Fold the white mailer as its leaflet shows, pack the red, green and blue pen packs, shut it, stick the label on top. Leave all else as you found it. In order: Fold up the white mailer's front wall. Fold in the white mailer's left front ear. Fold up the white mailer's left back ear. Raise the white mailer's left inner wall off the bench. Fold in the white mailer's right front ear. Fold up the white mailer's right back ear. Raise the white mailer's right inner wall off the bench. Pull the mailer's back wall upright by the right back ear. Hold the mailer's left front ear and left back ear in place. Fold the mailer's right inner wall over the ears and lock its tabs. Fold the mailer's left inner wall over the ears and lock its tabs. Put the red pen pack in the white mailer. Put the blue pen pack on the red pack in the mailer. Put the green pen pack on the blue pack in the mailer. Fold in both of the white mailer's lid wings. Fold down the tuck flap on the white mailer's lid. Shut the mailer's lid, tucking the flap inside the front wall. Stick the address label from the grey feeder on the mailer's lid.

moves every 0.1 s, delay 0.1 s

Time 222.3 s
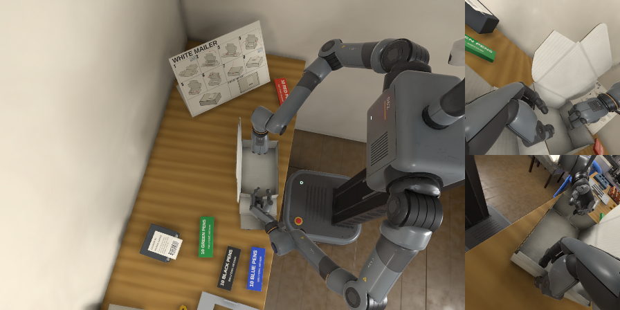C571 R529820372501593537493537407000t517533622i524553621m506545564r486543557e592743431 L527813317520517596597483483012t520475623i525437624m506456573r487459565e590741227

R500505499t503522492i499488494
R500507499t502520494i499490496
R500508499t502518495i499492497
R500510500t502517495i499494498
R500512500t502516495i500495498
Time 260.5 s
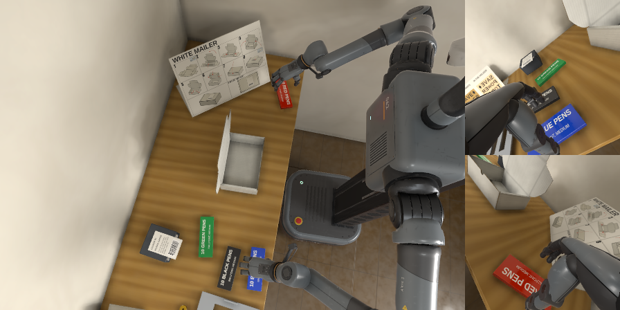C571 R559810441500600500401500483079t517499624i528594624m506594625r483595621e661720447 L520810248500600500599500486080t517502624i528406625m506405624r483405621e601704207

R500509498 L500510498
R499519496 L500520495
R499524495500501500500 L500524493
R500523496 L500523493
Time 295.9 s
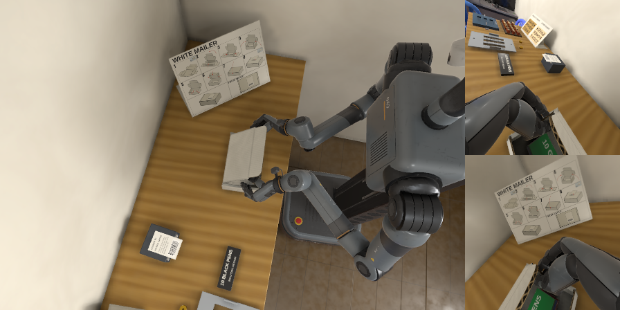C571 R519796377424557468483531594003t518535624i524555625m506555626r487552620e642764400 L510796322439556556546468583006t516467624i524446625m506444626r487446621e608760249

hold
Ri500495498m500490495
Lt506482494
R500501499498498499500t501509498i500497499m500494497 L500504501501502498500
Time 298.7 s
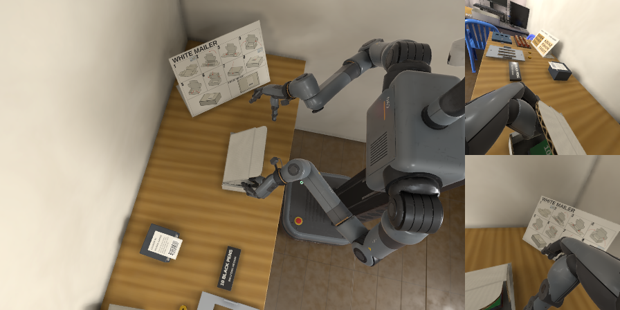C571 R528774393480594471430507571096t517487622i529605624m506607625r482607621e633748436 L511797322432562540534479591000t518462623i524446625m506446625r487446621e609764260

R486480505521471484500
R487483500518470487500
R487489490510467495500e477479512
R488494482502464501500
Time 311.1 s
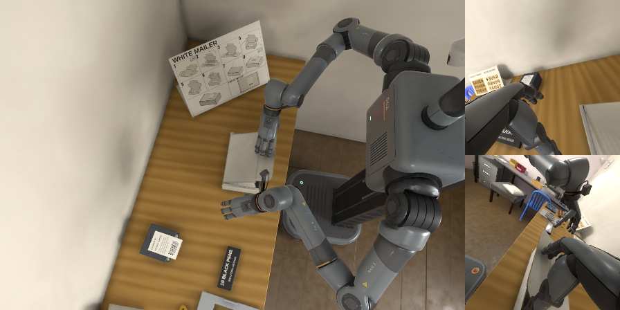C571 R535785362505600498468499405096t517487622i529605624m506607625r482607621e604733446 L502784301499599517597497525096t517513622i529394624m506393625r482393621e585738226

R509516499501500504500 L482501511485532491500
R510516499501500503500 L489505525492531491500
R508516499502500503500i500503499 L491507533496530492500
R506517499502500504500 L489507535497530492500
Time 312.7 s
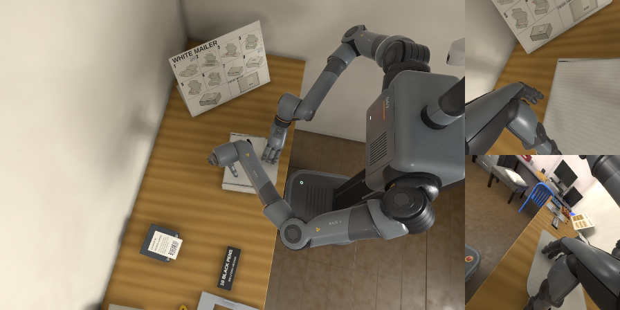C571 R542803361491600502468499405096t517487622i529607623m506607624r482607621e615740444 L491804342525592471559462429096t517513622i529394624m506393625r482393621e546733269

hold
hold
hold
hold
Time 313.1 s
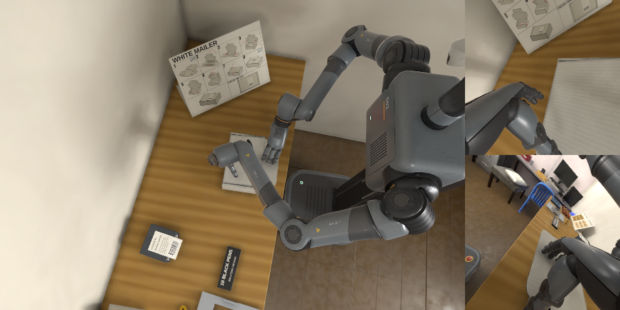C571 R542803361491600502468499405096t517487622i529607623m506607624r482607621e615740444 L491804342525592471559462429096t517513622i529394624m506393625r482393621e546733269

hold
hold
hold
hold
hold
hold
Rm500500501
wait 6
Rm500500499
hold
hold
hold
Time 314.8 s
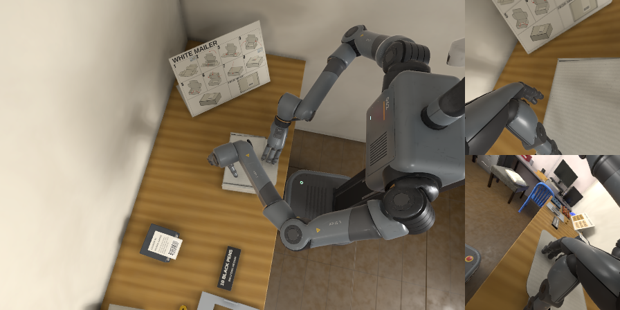C571 R542803361491600502468499405096t517487622i529607623m506607624r482607621e615740444 L491804342525592471559462429096t517513622i529394624m506393625r482393621e547733268

hold
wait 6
R512500495499500495500m500499501 L501501503489501492500
R524501490497500491500 L503502506480501484500
R530502492496500489500 L505498507484501486500
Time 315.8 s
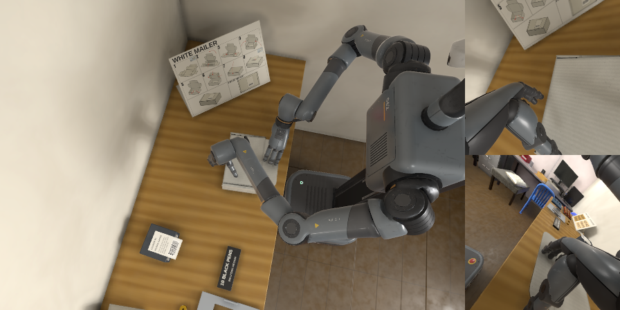C571 R545803359496600501468500405096t517487622i529606623m506607625r482607621e615740444 L491805342532587462555450433096t517513622i529394624m506393625r482393621e545732273

R529504496497500489500 L506497504491501493500
R519510497498500493500 L505498500496500498500
R507516496
R501520498
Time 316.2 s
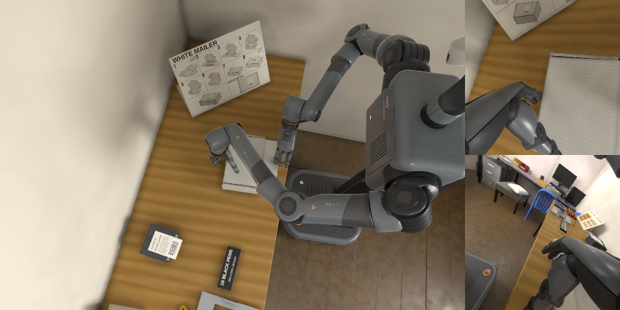C571 R555806358508600496467499405096t517487622i529606623m506607625r482607621e618740445 L494804343540578451550437440096t517513622i529393623m506393625r482393621e543728286

R499522500m500500499 L500500500
R500522501501499501500
R502522501
R502522500502500501500m500501500
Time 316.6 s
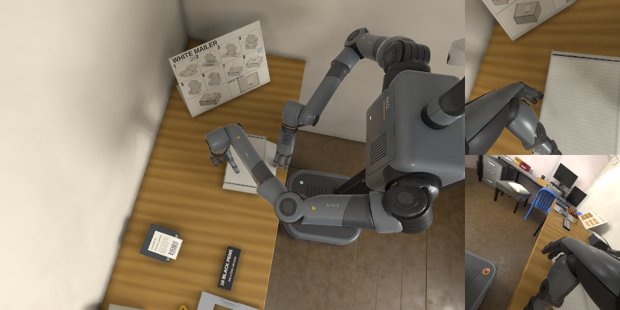C571 R555814357506600496468498405096t517487622i529606623m506606624r482608621e619742442 L494804343540578451550437440096t517513622i529394623m506393625r482393621e543728286

R501521500502501501500r500499500
R500514500
R498506501501500500500r500498501
hold
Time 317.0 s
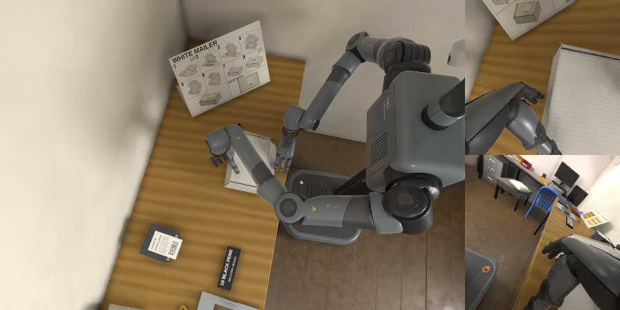C571 R556821357505600497468499405096t517487622i529606623m506607624r482608620e620744440 L494804343540578452550437440096t517513622i529394623m506393625r482393621e543728286

hold
hold
hold
hold
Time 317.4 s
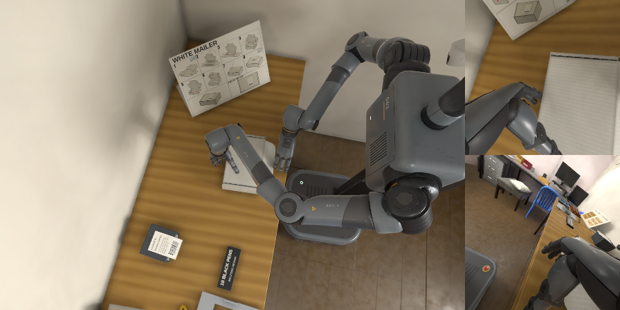C571 R556821357504600497469499405096t517487622i529606623m506607624r482607621e620745440 L494804343540578451550437440096t517513622i529393623m506393625r482393621e543728286

R496496502
R492490502
R490487502501501500500 Li500502501
R489486502r500502499 L501500500500501499500i499505502
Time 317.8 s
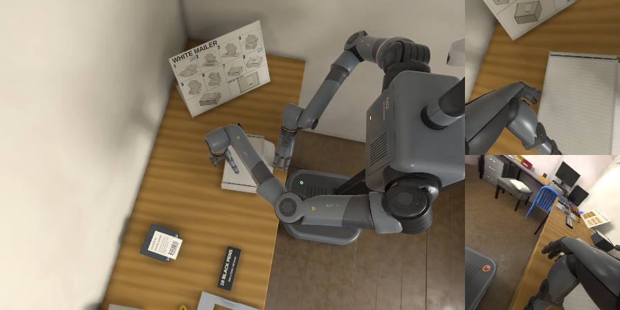C571 R555819358505600498469500405096t517487622i529606623m506607624r482604622e619744441 L493804343540578452550437440096t517513622i530389622m506393625r482393621e543728286

R488484501 Li499508503
R488483501500501502500r500505498 Li499509503
R488483502r499506498 Li499510504
R488484502500501502500r499506498 Li499510504
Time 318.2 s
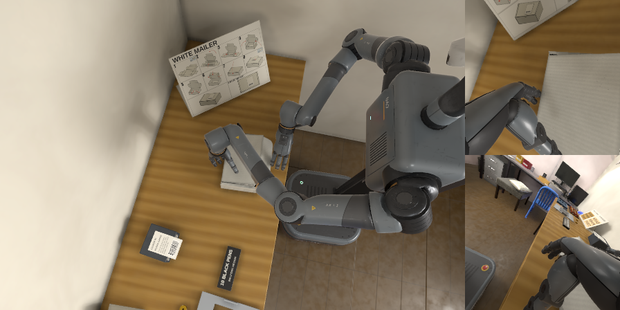C571 R551813358505600499469500405096t517487622i529606623m506607624r482604622e616742442 L493803343540578452550437441096t517513622i530390622m506393625r482393621e543728286

R489487501501501503500r499506498 Li499511504
R490490501501501505500
R490492501501501505500 Li499508503
R490493501502501505500
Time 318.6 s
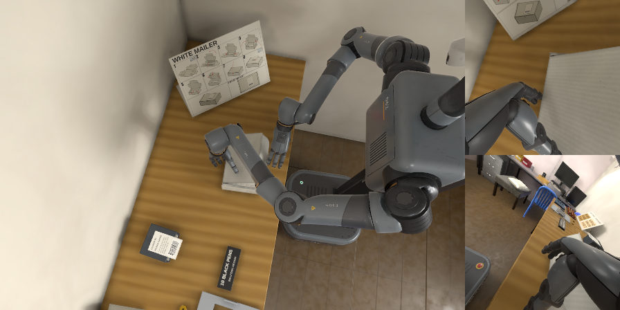C571 R547808359500600500469500405096t517487622i529606623m506607624r482608620e615741443 L493804343540578451550437440096t517513622i529395624m506393625r482393621e543728286

R488494501502501505500
R486496502501501504500
R484497502501501504500r500501500 Li500504501
R486496502
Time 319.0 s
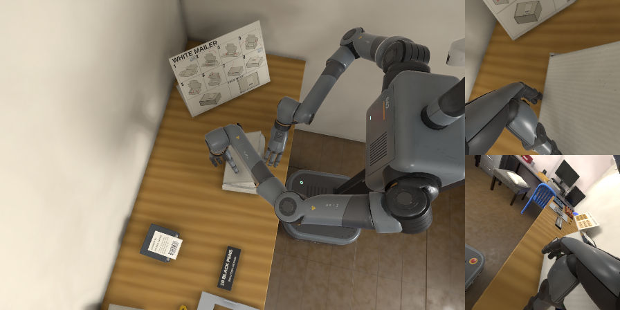C571 R543807359494600502469500405096t517487622i529606623m506607624r482609620e614741442 L493804343540578451550437440096t517513622i529396624m506393625r482393621e543728286

R500490500499501498500 L502500500i500503501
R515484498497501493500
R521480497497501492500r500500501 Li500503501
R521479497497501493500
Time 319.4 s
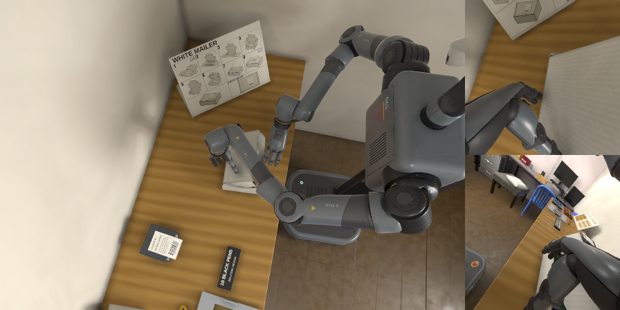C571 R545803359500600500468500405096t517487622i529606623m506607624r482609621e613740443 L493804343540578451550437440096t517513622i529395624m506393625r482393621e543728286

R519479497498500496500r500499500
R517478497 Li500502500
R511474498e506493505 Li500501500
R505472499
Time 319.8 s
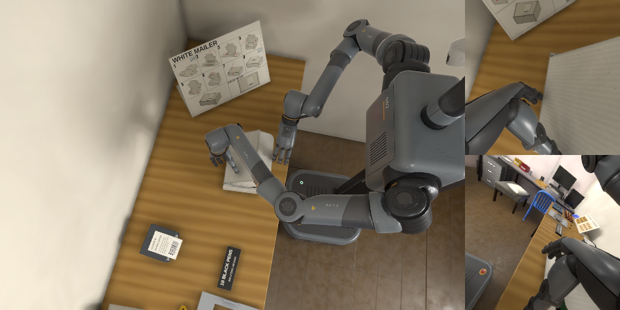C571 R553793358504600498468499405096t517487622i529606623m506607624r482607621e616736447 L494804343540578451549437440096t517513622i529397624m506393625r482393621e543728287

R501481500 Li500499500
hold
hold
Li500502500
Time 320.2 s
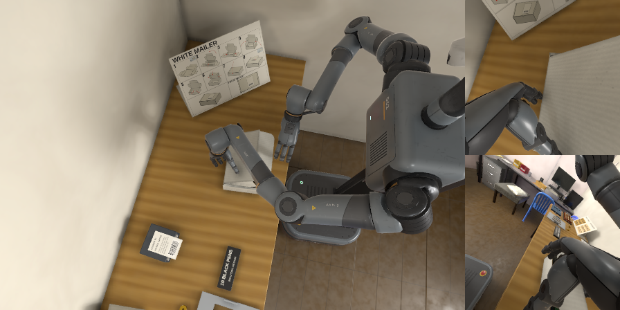C571 R553787358504600498468499405096t517487622i529606623m506607624r482607621e616734448 L494804343540577451549437440096t517513622i529394624m506393625r482393621e543728287

hold
hold
R501500499 Li500502500
R502499499 Li500504501
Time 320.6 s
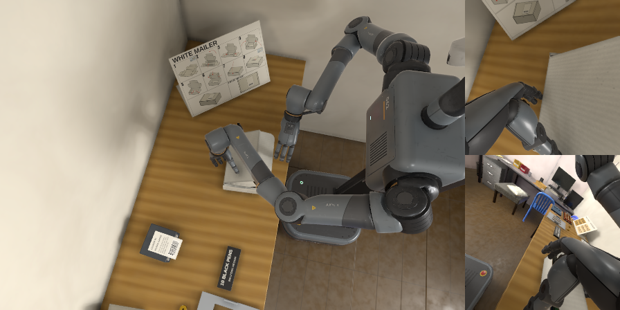C571 R553787358504600498468499405096t517487622i529606623m506607624r482607621e616734448 L494804343540577451549437440096t517513622i529395623m506393625r482393621e543728287

Li499507502
Li499508503
Li499509503
Li499506501
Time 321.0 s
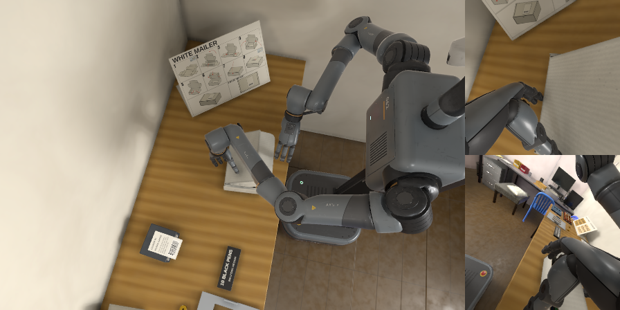C571 R553787358504600498468499405096t517487622i529606623m506607624r482607621e617734448 L494804343540578451549437440096t517513622i528401625m506393625r482393621e543728287

Li500503500
hold
Li500502501
Li500504501
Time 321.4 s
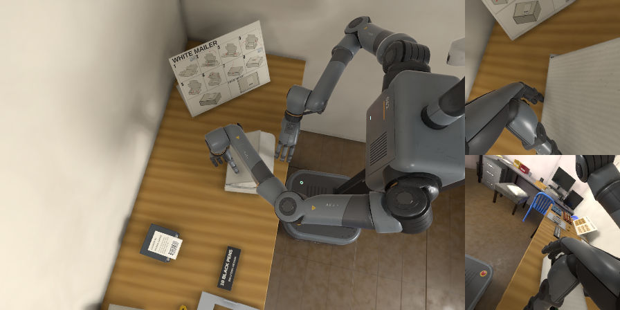C571 R553787358504600498468499405096t517487622i529606623m506607624r482607621e617734448 L494804343540578451549437440096t517513622i528403625m506393625r482393621e543728287

Li500503501
Li500501500
hold
R500500500
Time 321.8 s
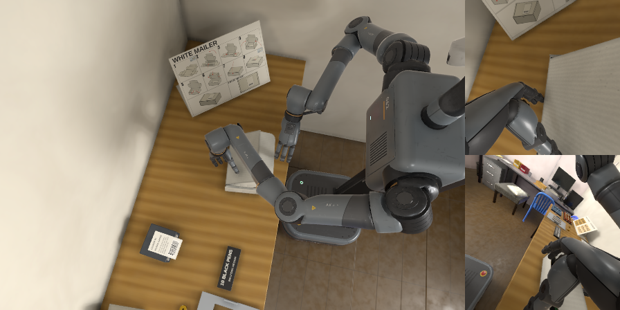C571 R553787358504600498468499405096t517487622i529606623m506607624r482607621e617734448 L494804343540578451549437440096t517513622i528404626m506393625r482393621e543728287

hold
hold
Li500501500
hold
hold
Li500501500
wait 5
Li500502501
hold
Li500503501
hold
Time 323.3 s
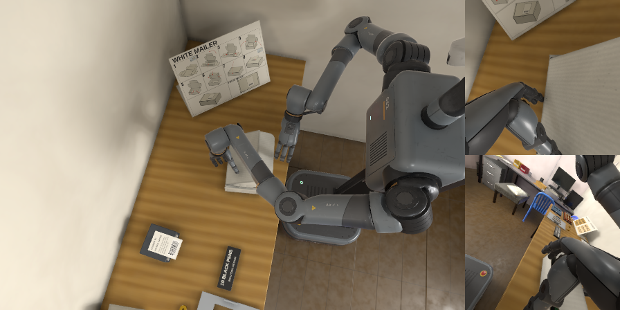C571 R553787358504600498468499405096t517487622i529606623m506607624r482607621e616734448 L494804343540578451549437440096t517513622i528403626m506393625r482393621e543728287

Li500502500
hold
Li500501500
Li500502500
R498499501 L501500499i500502501
R489495504500497500500 L503500498500498500500i500503501
R483495506500495500500 L505500496500497500500i500502501
R486502504 L505500495501497500500i500501500
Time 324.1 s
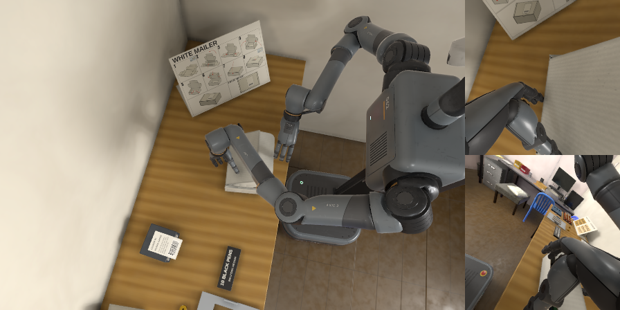C571 R551786359504600498470499405096t517487622i529606623m506607624r482607621e615733448 L494804343540578452550437441096t517513622i528403626m506393625r482393621e543728286

R492511501 L504499496501497500500
R495516500 Li500499499
R494516501 L502500498500499501500
R491515501
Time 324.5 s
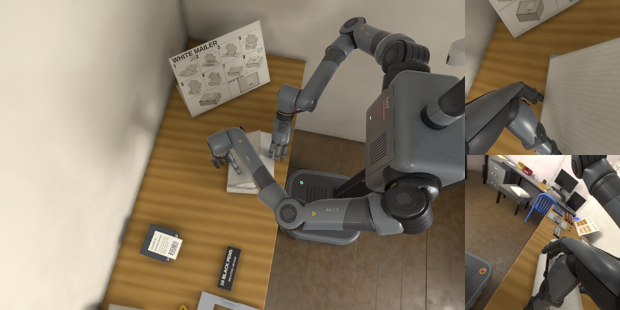C571 R547789360505600498473499404096t517487622i529606623m506607624r482607621e612734447 L496804342542578454553438442096t517513622i528401625m506393625r482393621e543729282

R488514501r500499500 L501500499501500500500
R487512501 L500500500501501500500i500503501
R486510502 L500501500i500504501
R484508502501500500500 Li499505501
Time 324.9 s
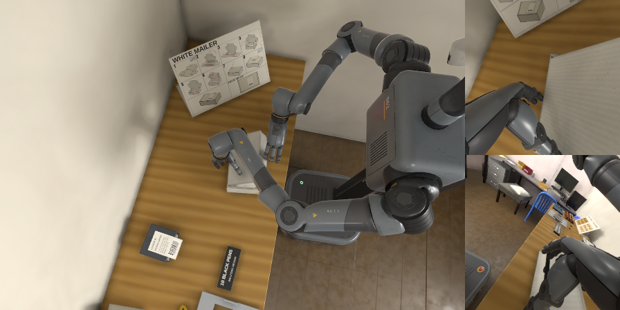C571 R542795360504600498473499404096t517487622i529606623m506607624r482607621e609736445 L496804341541579455554439442096t517513622i528400625m506393625r482393621e544730281

R486508502r500499501 L502501499502499502500i499506501
R496514501 L503503497506499505500e503504476
R503519501 L505505496509499507500i499507502
R504518501 L506505497508499507500i499508502
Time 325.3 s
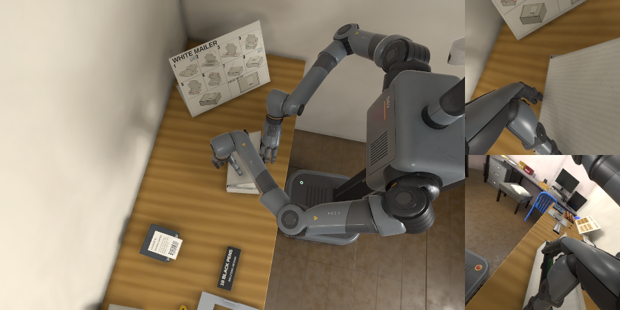C571 R539799360503600497475498403096t517487622i529606623m506607624r482607621e607738443 L496804341538583459557444440096t517513622i528400625m506393625r482393621e544731276

R501513501 L506505498507499505500i499509502
R500510501r500501500 L505505498506499504500i499510502
R499509502 L505505499505499503500
R498506502 L504504499
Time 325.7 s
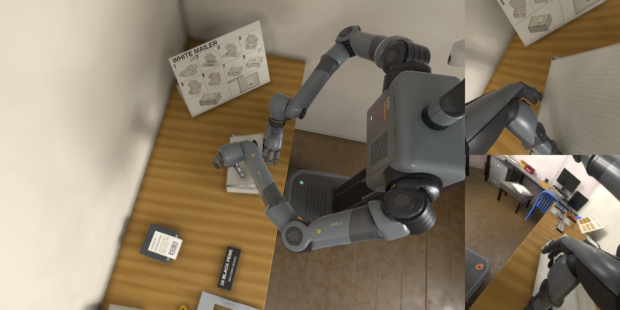C571 R542804360503600498475498403096t517487622i529606623m506607624r482606622e609739443 L497806340530590469564457436096t517513622i528400625m506393625r482393621e547734266

Rr500501499
hold
Rr500502499
hold
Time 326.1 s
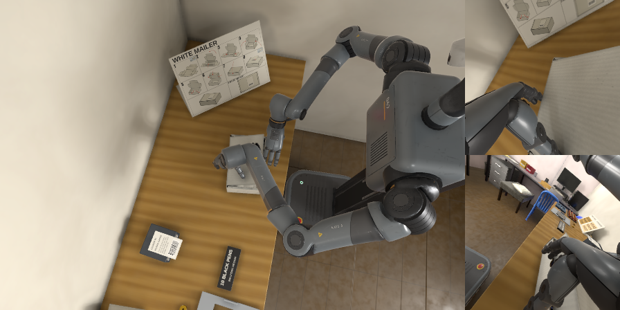C571 R542805360503600498475499403096t517487622i529606623m506607624r482606621e609740443 L497806340528592472566460436096t517513622i528400625m506393625r482393621e548735264

hold
hold
R498500501 L504504499502501501500
R500499501 L504505499504501503500
R501498500 L505505498504500503500
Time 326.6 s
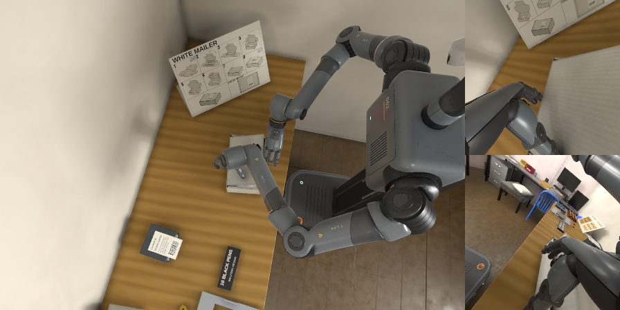C571 R543805360503600498474499403096t517487622i529606623m506607624r482607621e610740443 L497807340525593475567464435096t517514622i528401625m506393625r482393621e550735262

R502497500 L505505498504500503500
R503496500 L505506498504500503500t500498501i499508502
R503495500r500502499 L505507497504500504500
R503495500 L504507497504500504500i499506501
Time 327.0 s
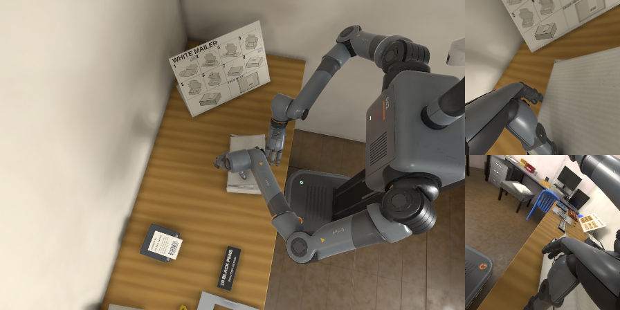C571 R544805360505600499474500403096t517487622i529606623m506607624r482607621e610739443 L498807340522595479569470434096t517517621i528404626m506393625r482393621e551737260

R505495499 L504507496505499504500t500494502i500504500
R507494498500501501500 L504507496505499504500t500493502i500503500
R510492498500500502500 L503507497504500504500t500493502
R512492499501500503500r500499501 L502506498503500503500t500493502i500504501
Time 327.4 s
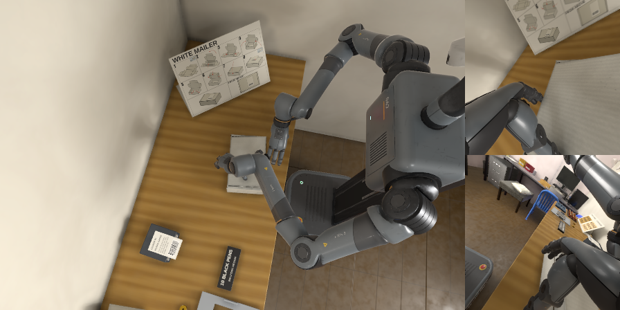C571 R547803360504600499473500404096t517487622i529606623m506607624r482608620e612739444 L498808340516597485572478434096t517516621i528404626m506393625r482393621e554738256

R511492499501500503500 L502506498503500503500
R506496499500500502500 L502506498502500503500t500492502
Rr500499500 L501507498502500502500t500492503i500503501
L501507498502501502500
